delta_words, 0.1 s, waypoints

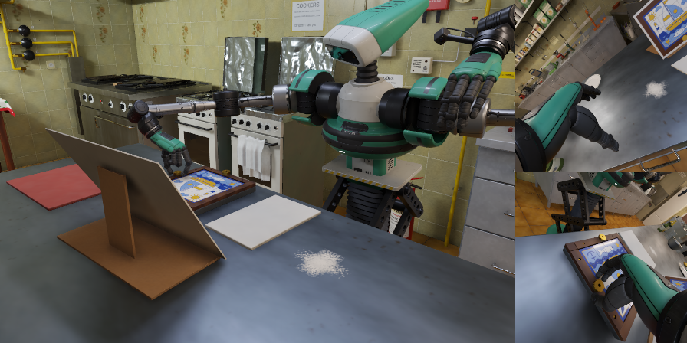R -266 418 1187, 3 100 0, 97 -3 -23, 32, tips 15 23 124, 24 70 126, 6 71 126, -10 40 66, -21 39 60. L 375 161 726, -11 99 -11, 68 16 72, 96, tips 15 12 123, 21 -106 124, 4 -106 125, -13 -107 122, -28 -104 102. Base. Camera 468, 0 34 94, 100 1 0

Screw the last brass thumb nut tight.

R right 0 cw 4 close 12t500506501i500494500m500494500r500500499l500499500 L up 1 near 1 tipaway 1 B500500500
